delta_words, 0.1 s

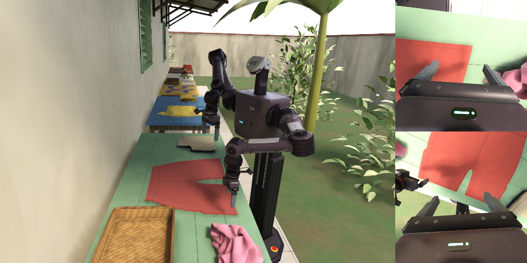R 83 491 1271, 0 100 0, -52 0 86, 110. L 188 737 1044, 0 100 0, 7 0 -100, 110. Base. Camera 1625, 1 35 94, 100 -3 0

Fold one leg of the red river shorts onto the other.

R left 8 down 3 near 5 tipnear 1 cw 5 close 3 L right 0 B500500500
